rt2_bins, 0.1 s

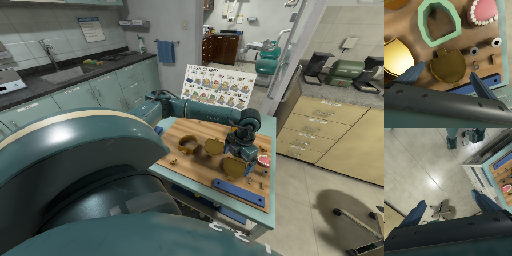R 384 -244 326, 0 0 -100, 0 100 0, 110. L 431 207 54, 0 -1 -100, -20 -98 1, 110. Base. Head 50 40. Camera 83 65 514, 49 59 -65, 77 -64 0

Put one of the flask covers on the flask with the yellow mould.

0 128 128 128 128 128 128 0 129 128 122 128 128 128 0 128 128 128 128 128
